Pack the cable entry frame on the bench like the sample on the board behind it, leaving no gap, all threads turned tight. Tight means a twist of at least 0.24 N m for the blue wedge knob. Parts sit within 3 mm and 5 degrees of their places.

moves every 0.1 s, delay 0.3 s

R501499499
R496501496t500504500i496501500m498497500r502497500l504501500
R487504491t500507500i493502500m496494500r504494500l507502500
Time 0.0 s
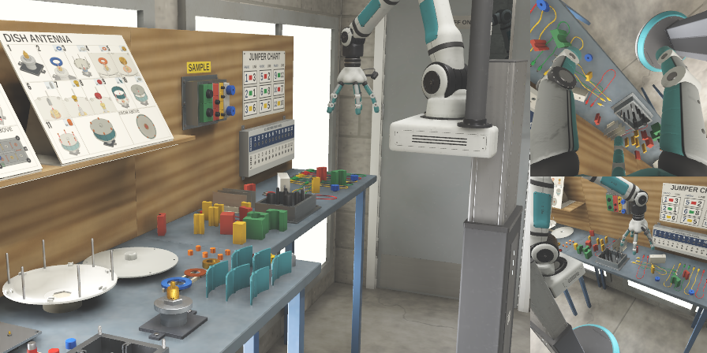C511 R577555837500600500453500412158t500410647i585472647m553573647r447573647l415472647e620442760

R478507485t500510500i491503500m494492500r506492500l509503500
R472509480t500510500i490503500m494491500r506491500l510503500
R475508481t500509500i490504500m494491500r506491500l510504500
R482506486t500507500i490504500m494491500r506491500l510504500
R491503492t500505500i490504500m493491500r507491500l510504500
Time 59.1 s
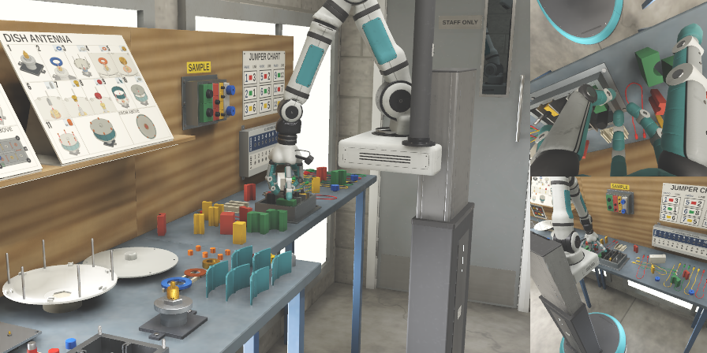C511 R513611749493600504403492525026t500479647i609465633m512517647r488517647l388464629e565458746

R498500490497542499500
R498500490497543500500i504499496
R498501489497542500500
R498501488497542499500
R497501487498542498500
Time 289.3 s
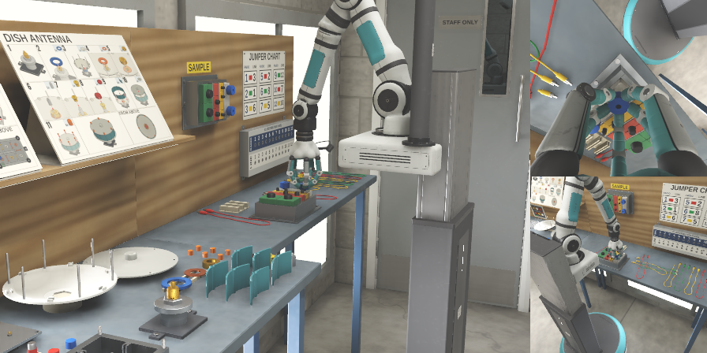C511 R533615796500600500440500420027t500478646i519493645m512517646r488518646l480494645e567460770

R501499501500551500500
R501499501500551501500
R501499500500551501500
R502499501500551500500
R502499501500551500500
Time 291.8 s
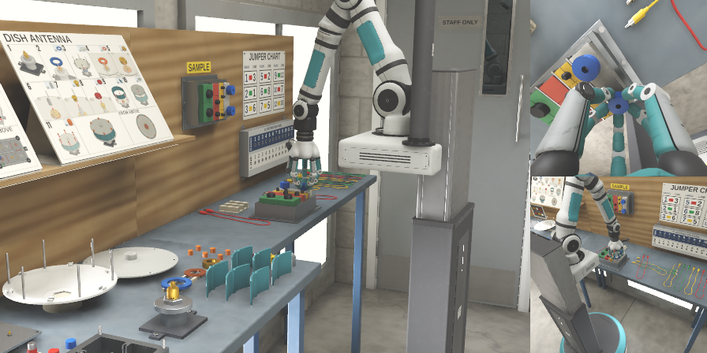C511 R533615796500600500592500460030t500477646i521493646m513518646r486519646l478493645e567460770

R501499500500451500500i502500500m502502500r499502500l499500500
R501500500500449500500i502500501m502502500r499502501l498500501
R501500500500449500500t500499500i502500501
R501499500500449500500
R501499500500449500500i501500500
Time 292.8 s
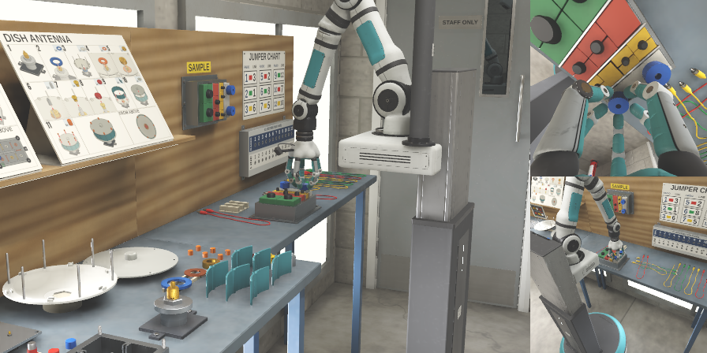C511 R533615796500600500543500590037t500473646i525492646m516522646r484522646l475492646e567460770

R501499500500449500500
R501499500500449500500
R501499500500449500500
R501500500500449500500
R501500501500449500500
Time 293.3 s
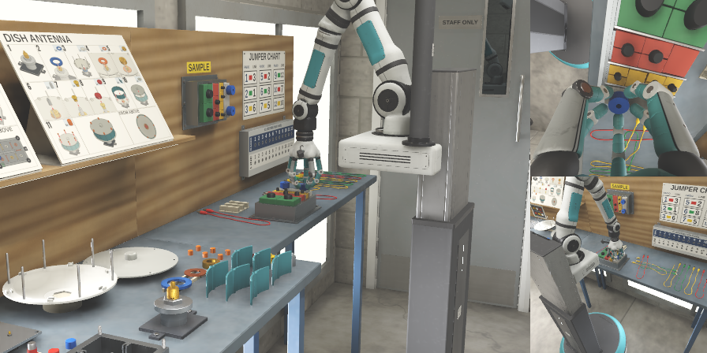C511 R533615796500600500458500591037t500473646i525492646m516522646r484522646l475492646e567460770

R501499501500450500500
R501499500500450500500
R501499500500449500500
R501499500500449500500
R501499500500449500500
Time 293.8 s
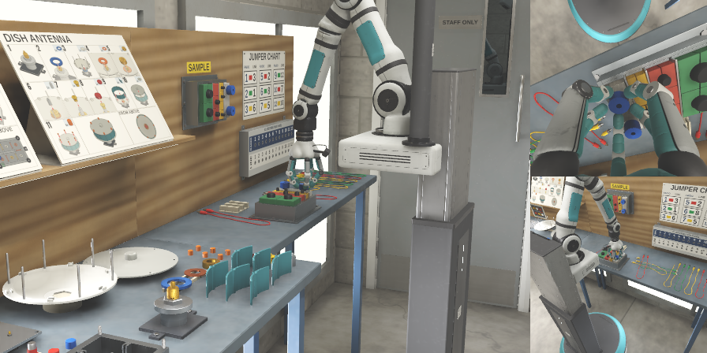C511 R533615796500600500400500508037t500473646i525492646m516522646r484522646l475492646e567460770

R501500500500449500500
R501500500500449500500
R501499500500449500500
R501499500500449500500
R501499500500449501500
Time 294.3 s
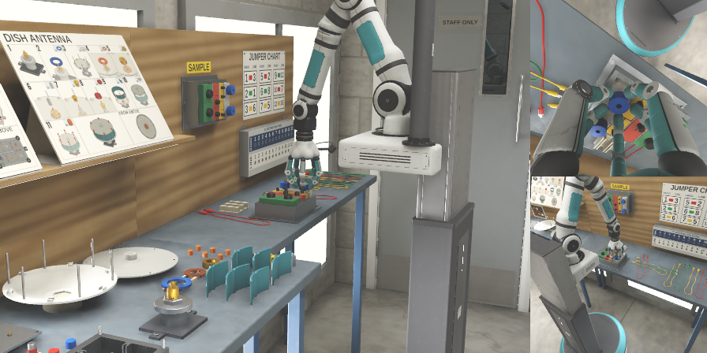C511 R533615796500600500437500422037t500473646i525492646m516522646r484522646l475492646e567460770

R502500500500449501500t500501500i498500500m499498500r501499500l502500500
R502500500501449500500t500504500i496501500m497496500r503497500l504501500
R501500500501451500500
R501500500500468500500t500504500i496501500m497497500r503496500l504501500
Rt500501500i497501499m498497499r502498499l503501499
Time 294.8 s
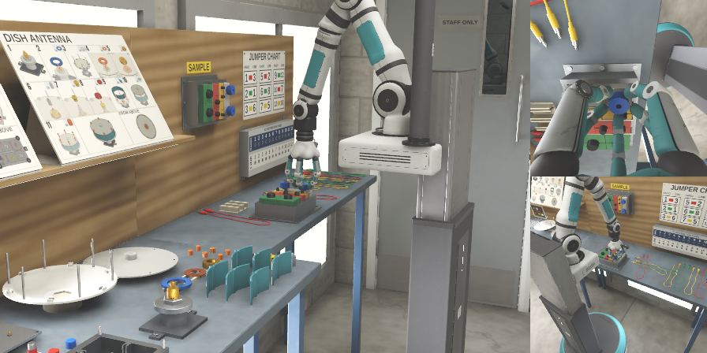C511 R533615796500600500529500404036t500474646i525492646m515521646r484521646l476492646e567460770

Rt500504498i494502497m496494497r504495497l507502497
Rt500505497i492503495m495492495r505493495l509503495
R501499500500502500500t500507496i490503494m493490493r506491494l511504493
R501499500500518500500t500514492i481506488m487482487r512483488l521508487
R501499500500537500500t500518489i475508484m484477482r515479484l526510482
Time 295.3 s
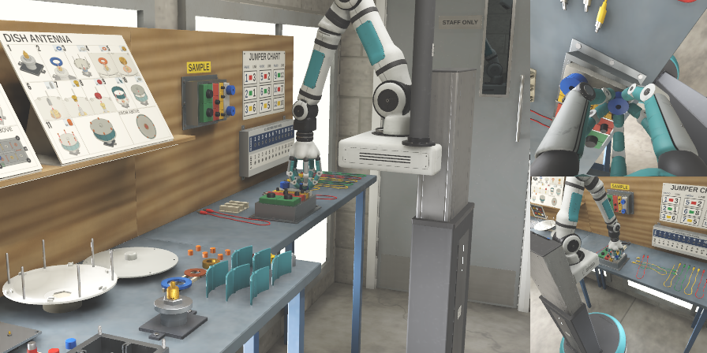C511 R533615796500600500562500422028t500478646i520493646m513518646r487518646l479493646e567460770

R501498500500546501500i475509484m483477482r515479484
R501498500500547501500t500521487i472510480m481474478r516476480l529510479
R501498501500548500500t500523485i469511476m479472474r518473477l532511475
R501498500500548500500t500525483i466511472m478469470r520471473l535512471
R501498500500548500500i466511473
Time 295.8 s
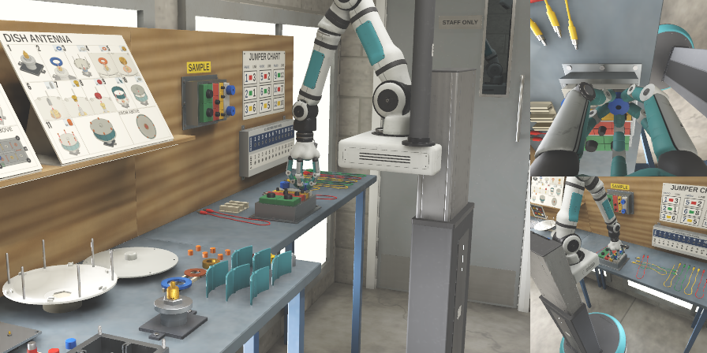C511 R533616796500600500512500401025t500479645i519494644m512517645r489516644l481493645e567460770

R501498500500548500500
R501497500500547500500l534513472
R501497500500547501500
R501498500500548501500
R501497500500548500500
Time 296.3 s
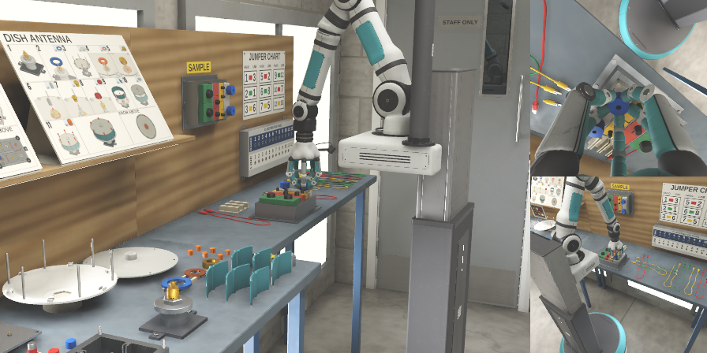C511 R533616796500600500429500429024t500480644i519494644m512517645r489516644l482493645e567461770

R501497500500548500500
R501498500500548500500
R501497500500547500500
R501497500500547500500
R501497500500548501500r519470474l534513472
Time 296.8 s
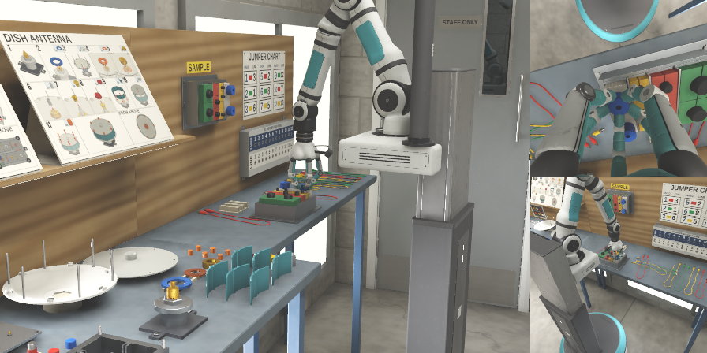C511 R533616796500600500401500512024t500480644i519494644m512517645r489516644l482493645e567461770

R501497500500548501500
R501497500500548500500t500522486i469510476m480471474r517473477l531512476
R501497500500548500500t500525483i466511472m478469470r518470473l534513472
R501497500500548500500i466512472l534512472
R501497500500548500500i466514472m476470470l534509472
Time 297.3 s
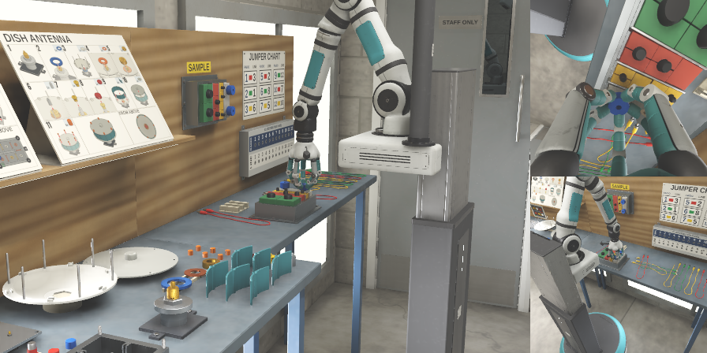C511 R533616796500600500448500585024t500480644i518494644m512517645r490516644l482494645e567461770

R501497501500548500500i469518473m473473471r512466474l536503473
R501497501500548501500i472522474m471476471r508465474l537497473
R501496501500548501500i474525474m469479472r504463475l537493473
R501496501500547500500t501524484i474526474m468480472r503463475l538491473
R501499500500488500500t501524483i474528474m467481472r502462474l538489472
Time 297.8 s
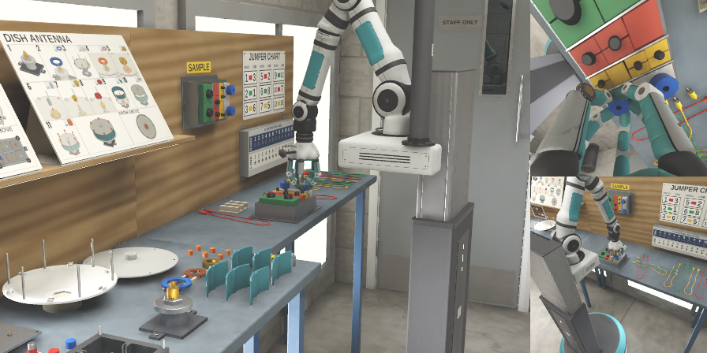C511 R533616796500600500534500594023t500481644i513486643m518509644r499520643l481503644e567461770

Rt501524484i475529474m466482472r501461474l539487472
Rt501525483i475529473r502461473
hold
Rt501525483i475528473m471479472l541493470
R503500498500502500500
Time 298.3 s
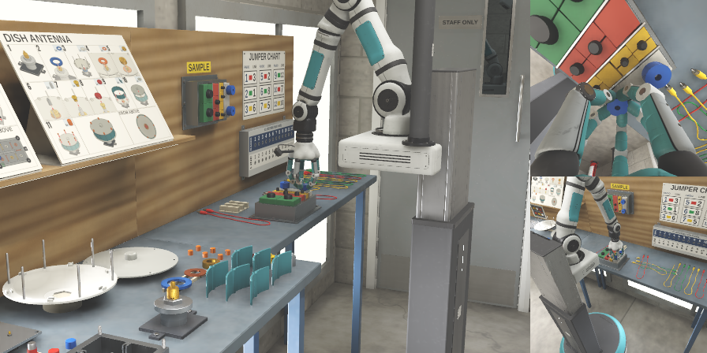C511 R532616796500600500549500587022t500480644i514489643m513512644r493518644l479497645e567461771

R503500498500505500500t501525483i476529473m470480472r506461472l542492469
R503500499500506500500
Rt501525483i476531473r505460471l542490469
R503500498500503501500
Rt501525483i477532473m469481472r504460471l543488468
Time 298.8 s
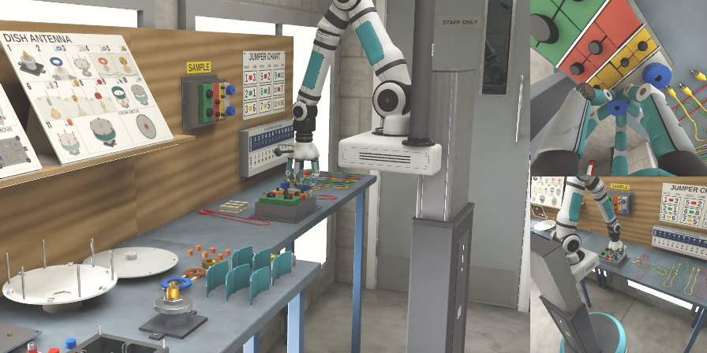C511 R532616796500600500551500586022t500480644i514489643m513513644r492518644l479497645e566461770

hold
R501499500500500500500t501525483i477533473r503459471l543486468
hold
Rt501525483m469482473l543485467
hold
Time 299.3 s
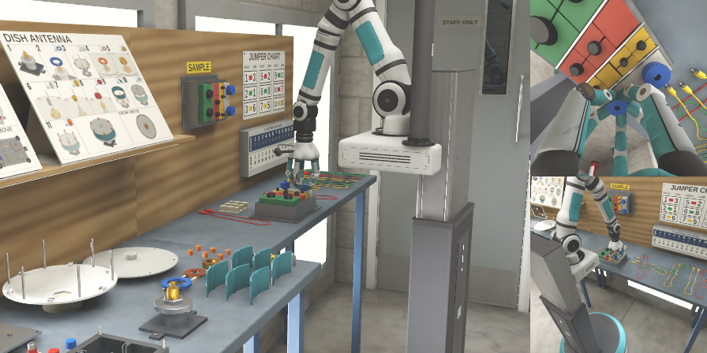C511 R532616796500600500552500585022t500480644i514489643m512513644r492518644l479497645e567461770

Rt501520488i477524477m476483479r504465477l538491474
R503499499t500507497i493510495m492494495r503488494l514499494
R503498498500503501500t500499500i501500500m501500500r501500500l500500501
R503489498r499500500
R503476499t500501499i499501499r499498500l501499500
R503462499t500501499i498501499r499498499l501500499
R502455499t500497501i505500501m502504501r497502501l497498500
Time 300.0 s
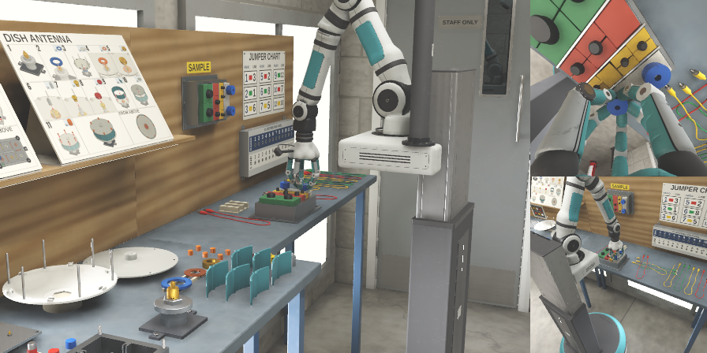C511 R532615796500600500551500586026t500479645i516488644m514514645r493520645l477498646e567461770

R501454500t500491502i511500503m505509502r493506502l493495501
R500457501t500487502i516500503m507513502r490509502l490494501
R500467501t500485502i516499502m508513501r489510501l488494501
R501478501t500486501i515498501m508512501r490511501l488495501
R501489501t500487500i514497500m508511500r491511500l488495500
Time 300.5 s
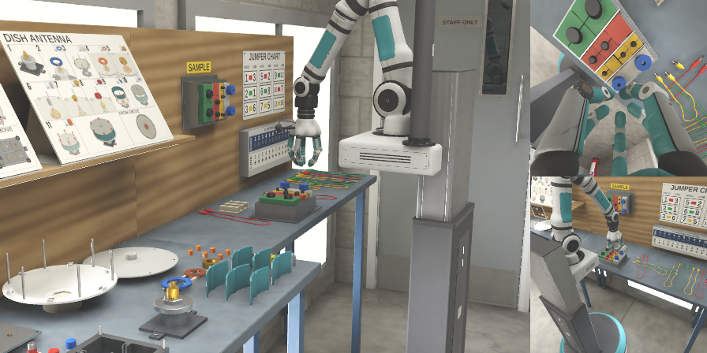C511 R533594796499600500552500585034t500474645i521489645m515519646r488521646l475494646e583453758

Rt500488500i513497500m508511500r492510500l488495500
Rt500488500i513496500m507511500r492510500l488495500
Rt500491500i510497500m506509500r494508500l490496500
Rt500495500
hold
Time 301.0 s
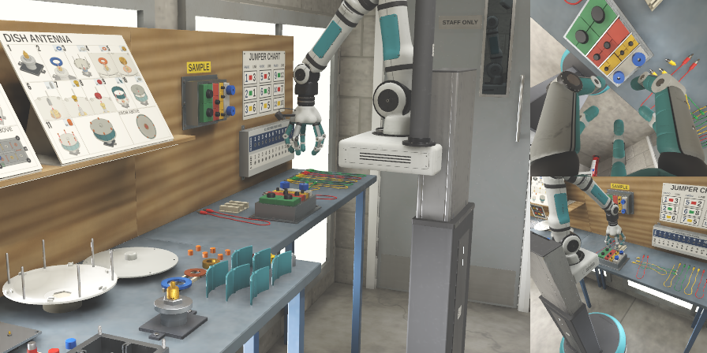C511 R533586796499600500552500585074t500454647i542486647m526536647r474536647l458486647e591451752

hold
hold
hold
R501499500
hold
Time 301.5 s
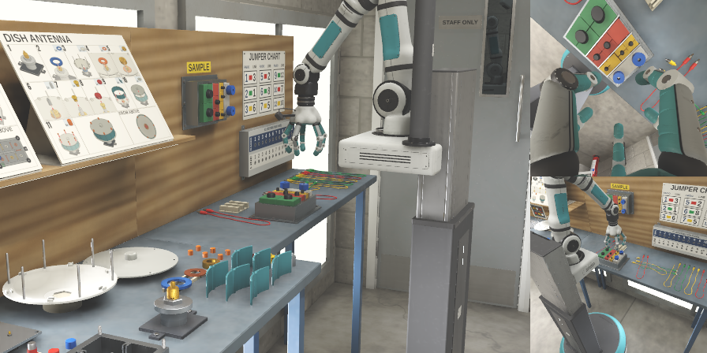C511 R533586796499600500552500585089t500447647i550484647m531543646r469542647l450483647e590451752

hold
hold
hold
hold
hold
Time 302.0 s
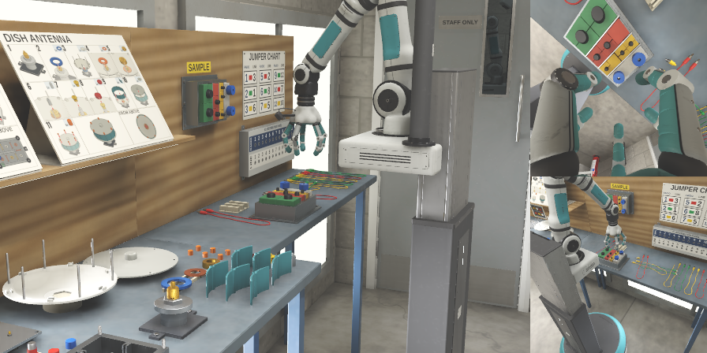C511 R533586796499600500552500585090t500447647i550484647m531543646r469542647l450483647e591451752

done
